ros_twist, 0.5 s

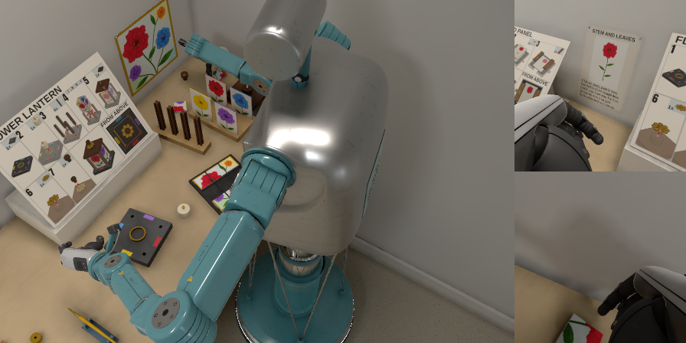R 498 -491 38, 15 -8 -99, -47 -88 0, 40, tips 15 9 124, 15 85 126, 7 43 74. L 461 371 204, 44 -65 -61, -83 -56 0, 39, tips 15 -10 125, 15 -83 126, 6 -44 74. Base. Camera -170 765 1279, 23 -56 -80, -93 -36 -2

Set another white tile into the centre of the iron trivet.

right_twist: {linear: {x: 0.005, y: -0.002, z: -0.045}, angular: {x: -0.01, y: -0.01, z: 0.00}}
right_gripper: {position: 0.040}
right_thumb: {thumb_x: 0.000, thumb_y: 0.000, thumb_z: 0.000}
right_index: {index_x: 0.000, index_y: 0.000, index_z: 0.000}
right_middle: {middle_x: 0.000, middle_y: 0.000, middle_z: 0.000}
left_twist: {linear: {x: 0.000, y: 0.000, z: 0.000}, angular: {x: 0.00, y: 0.00, z: 0.00}}
left_gripper: {position: 0.039}
left_thumb: {thumb_x: 0.000, thumb_y: 0.000, thumb_z: 0.000}
left_index: {index_x: 0.000, index_y: 0.000, index_z: 0.000}
left_middle: {middle_x: 0.000, middle_y: 0.000, middle_z: 0.000}
cmd_vel: {linear: {x: 0.000, y: 0.000}, angular: {z: 0.000}}
